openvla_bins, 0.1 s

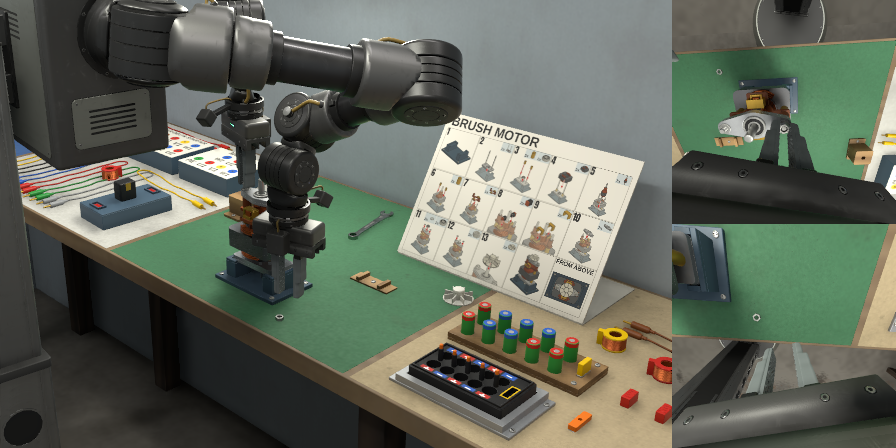R -77 104 1533, -1 92 40, 89 19 -41, 25. L -164 -82 1701, -1 92 39, -50 -34 80, 12. Base. Camera 1678, 1 -92 -40

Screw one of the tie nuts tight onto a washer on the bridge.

128 128 128 128 128 128 58 128 129 128 128 128 128 63 128 128 128
